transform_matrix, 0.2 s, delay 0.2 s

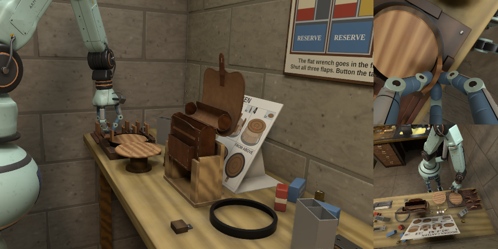R 359 171 79, 8 -4 -100, -97 23 -9, 9, tips 0 -14 147, 10 6 146, -10 6 146. Base. Camera -121 -909 377, 60 77 -23, 79 -61 4
matrix: -0.237 -0.968 0.077 0.359 -0.971 0.234 -0.045 0.171 0.025 -0.086 -0.996 0.079; gripper: 0.009; thumb: 0.000 -0.014 0.147; index: 0.010 0.006 0.146; middle: -0.010 0.006 0.146
base: 0.000 0.000 0.000

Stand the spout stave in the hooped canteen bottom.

matrix: -0.237 -0.968 0.076 0.359 -0.971 0.234 -0.046 0.171 0.026 -0.085 -0.996 0.079; gripper: 0.018; thumb: 0.000 -0.017 0.147; index: 0.013 0.008 0.146; middle: -0.015 0.009 0.146
